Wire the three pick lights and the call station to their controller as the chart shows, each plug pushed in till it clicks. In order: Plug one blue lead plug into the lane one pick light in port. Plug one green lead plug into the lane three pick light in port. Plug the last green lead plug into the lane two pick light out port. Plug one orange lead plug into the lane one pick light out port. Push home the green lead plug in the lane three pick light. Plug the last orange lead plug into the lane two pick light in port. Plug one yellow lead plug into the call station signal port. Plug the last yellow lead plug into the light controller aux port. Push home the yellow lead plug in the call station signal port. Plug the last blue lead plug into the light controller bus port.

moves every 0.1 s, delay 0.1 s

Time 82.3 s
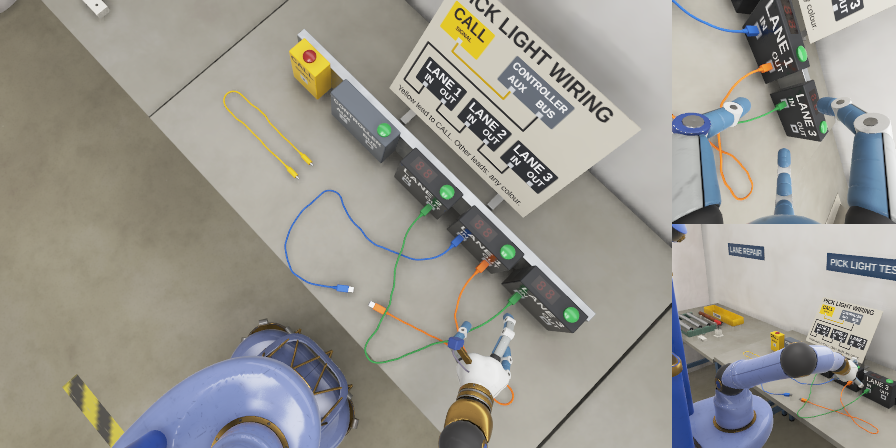C580 R572742237542562567590461480084t500450647i543525647m457525647e510668131

R499511514501493498500e510500513
R498517520501489497500e514500520
R495521525501484496500
R491524527501480495500
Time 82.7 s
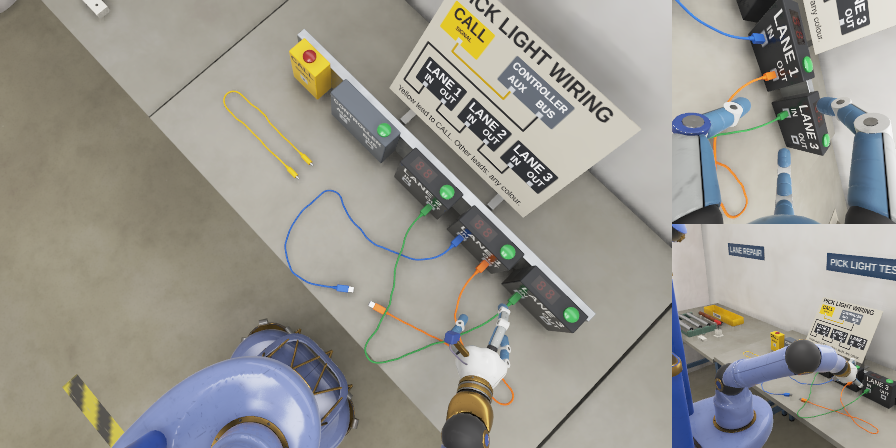C580 R571747243536560571590458489084t500450647i543525647m457525647e514668136

R486527526501476495500
R481528523500473495500e516497548
R476526518499470494500e513496551
R472523511498467495500e509495555
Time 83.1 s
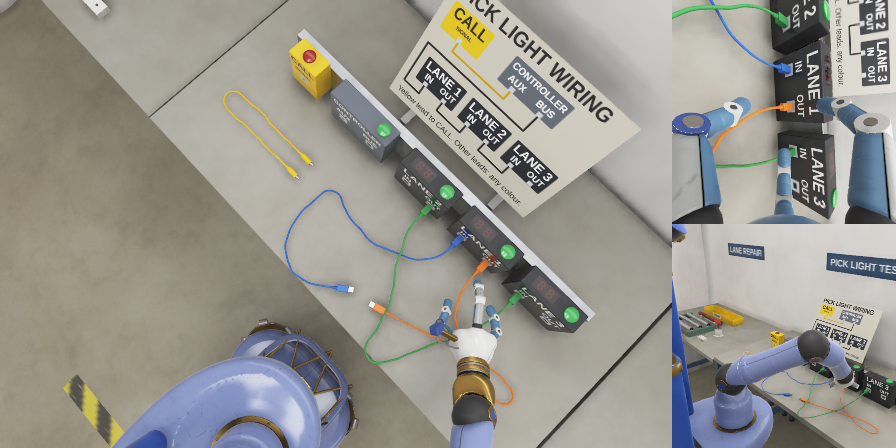C580 R565758254514557581585451519084t500450647i543525647m457525647e522668153

R469518502497465496500e504494558
R469511494495465497500e499493557
R471502487494465498500e494492555
R475494482493466500500e491493550
